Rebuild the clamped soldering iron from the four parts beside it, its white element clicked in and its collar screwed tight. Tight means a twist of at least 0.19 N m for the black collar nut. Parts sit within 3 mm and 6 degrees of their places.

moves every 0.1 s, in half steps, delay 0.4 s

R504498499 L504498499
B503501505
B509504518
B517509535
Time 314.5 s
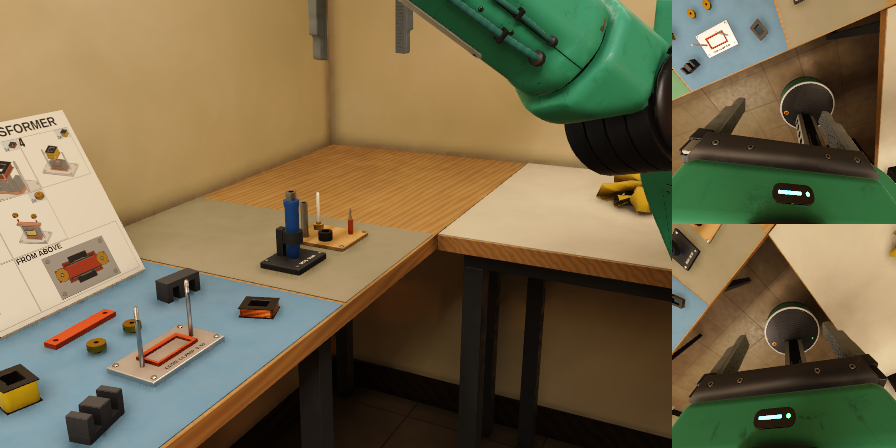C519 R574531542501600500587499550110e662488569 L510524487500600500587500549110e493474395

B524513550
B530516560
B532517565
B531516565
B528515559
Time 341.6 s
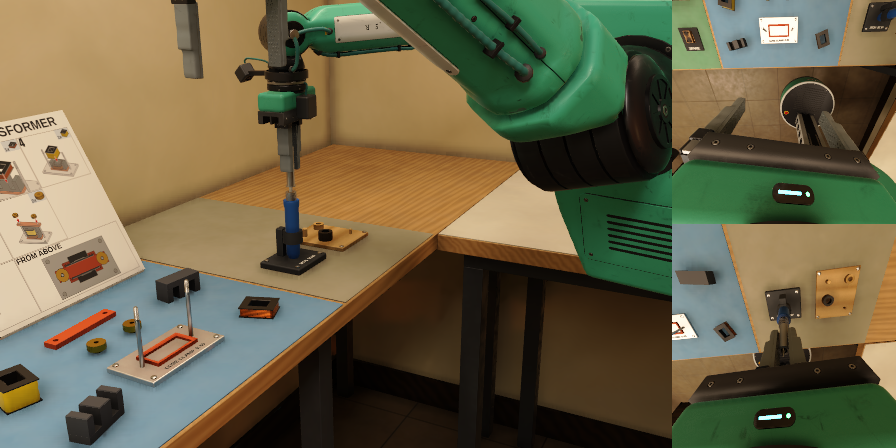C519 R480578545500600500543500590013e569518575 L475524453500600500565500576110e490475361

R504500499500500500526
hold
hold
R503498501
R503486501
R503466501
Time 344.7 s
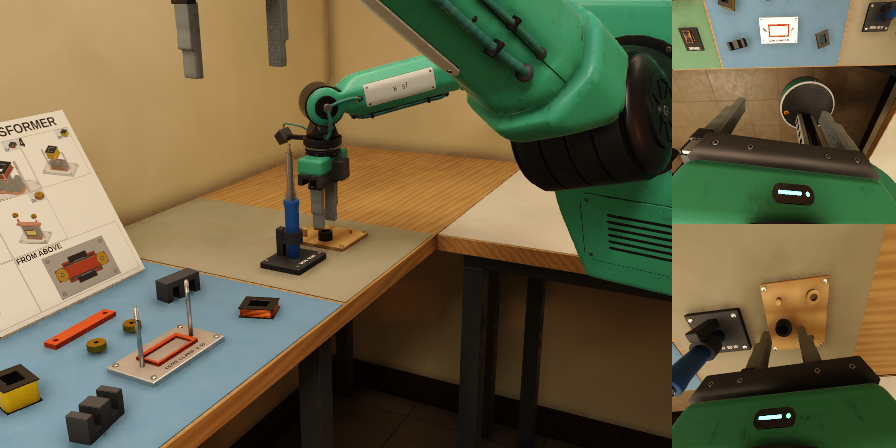C519 R493608570501600500543499590039e583534587 L475524453500600500565500576110e490475361

hold
hold
R503498501499500503461
hold
R503498501500500500500
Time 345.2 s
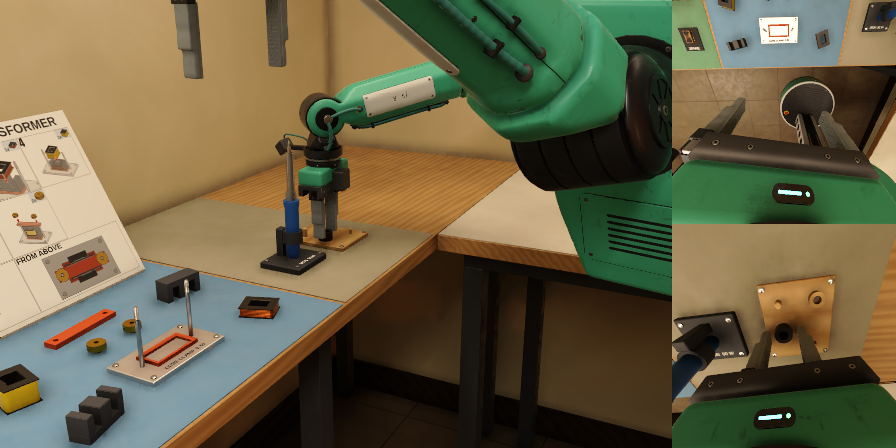C519 R493613570501600500543499590039e583537587 L475524453500600500565500576110e490475361

hold
hold
hold
R501474497e495484498
R500446496e500468500
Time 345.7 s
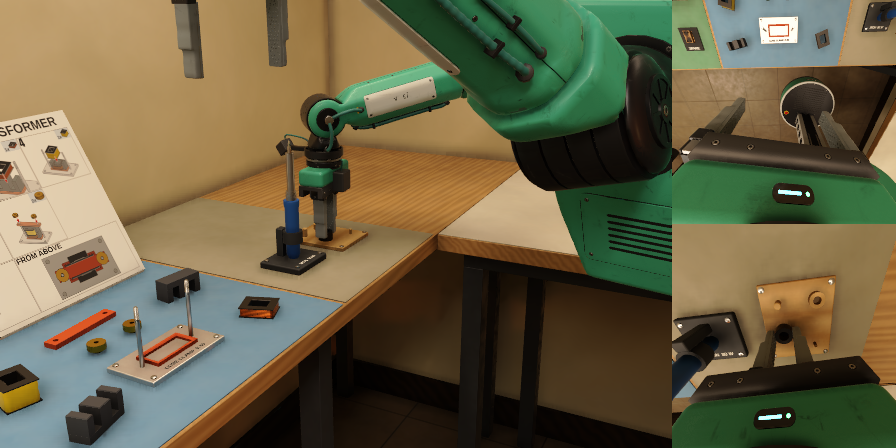C519 R493613570500600500543500590025e583537587 L475524453500600500565500576110e490475361

R498418490
R494402485
R491392478
R487388473
R485392467
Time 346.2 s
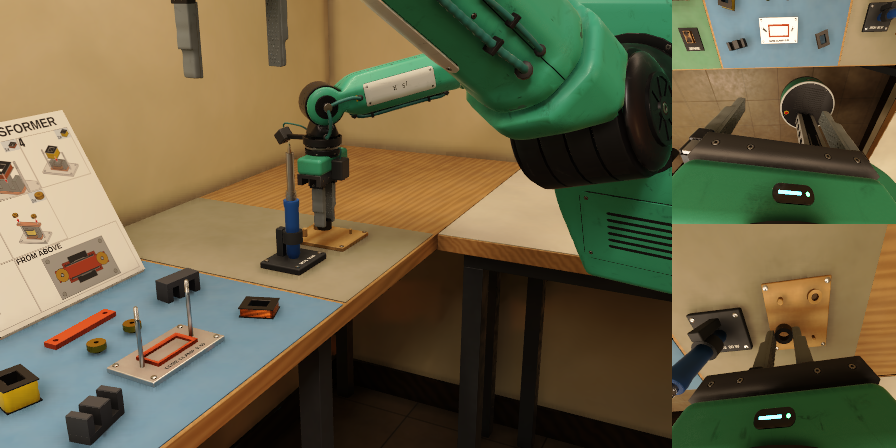C519 R493603569500600500543500590025e583531587 L475524453500600500565500576110e490474361

R482394460
R481396456
R477400451
R475410447e463454456
R474426446e465460454
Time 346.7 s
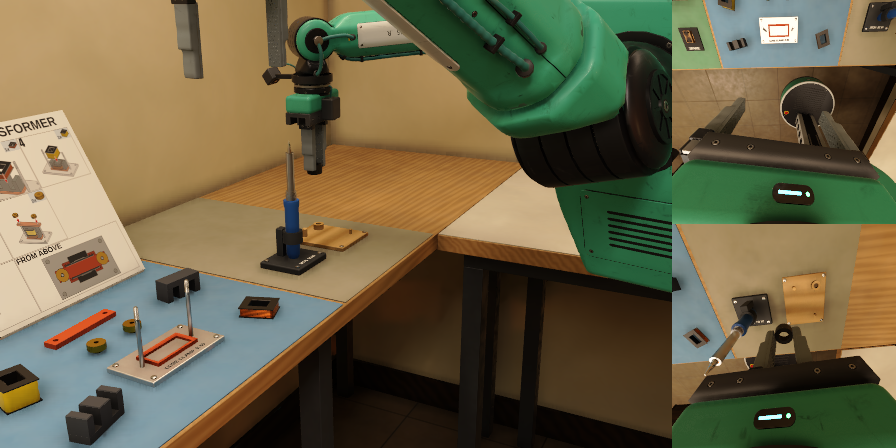C519 R488574561500600500543500590025e579517584 L475524453500600500565500576110e490474361

R480464454
R487504467
R493528483
R499532496
R503520501
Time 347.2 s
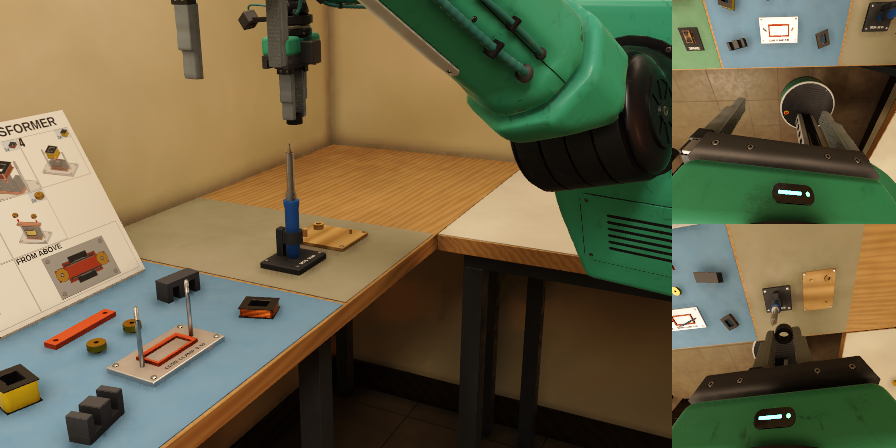C519 R481554548501600500543499590025e571506573 L475524453500600500565500576110e491475361

hold
R504498499
hold
hold
R504508500
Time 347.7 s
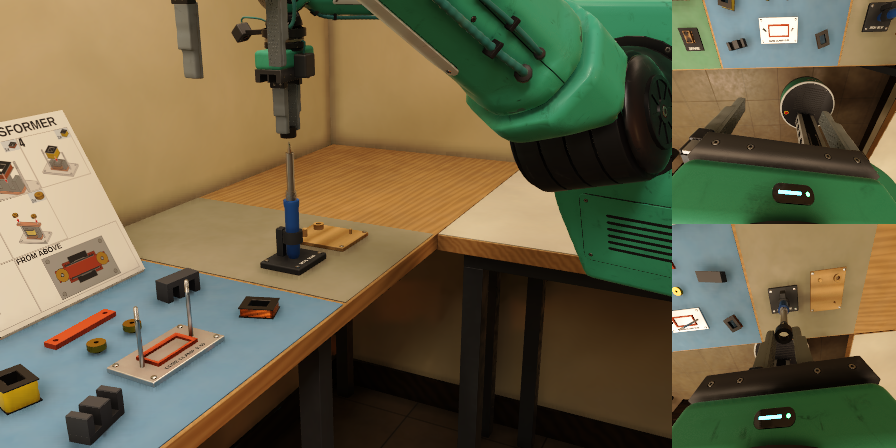C519 R480560546501600500543500590025e569509573 L475524453500600500565500576110e491475361

R504518500
R504522500
R504520500
R504520500
R503520501
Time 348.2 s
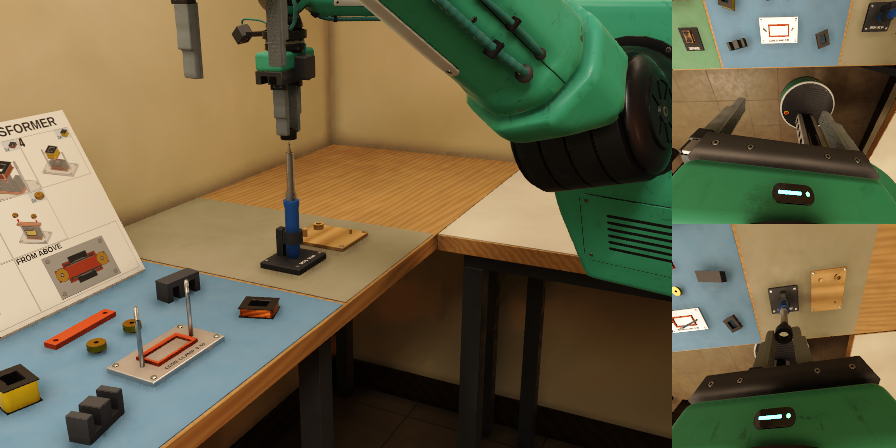C519 R480562546500600500543500590025e569510573 L475524453500600500565500576110e491475361

R503520501
R502520499
hold
R504502500
hold
